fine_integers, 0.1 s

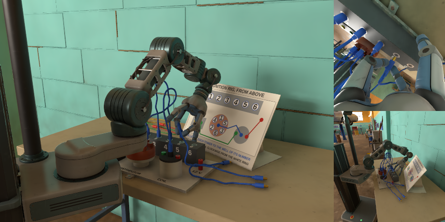R 476 154 111, -65 -26 -72, 35 -94 3, 9, tips 0 -14 156, 98 0 155, 0 14 157, -97 0 156. Base. Camera -78 -905 529, 41 87 -27, 90 -43 -2
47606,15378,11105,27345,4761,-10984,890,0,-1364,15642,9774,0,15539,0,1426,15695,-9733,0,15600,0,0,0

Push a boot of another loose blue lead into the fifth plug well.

47614,15384,10193,27290,4776,-10949,0,0,364,14648,9823,0,15567,0,-1648,13512,-9734,0,15601,-2,0,-1
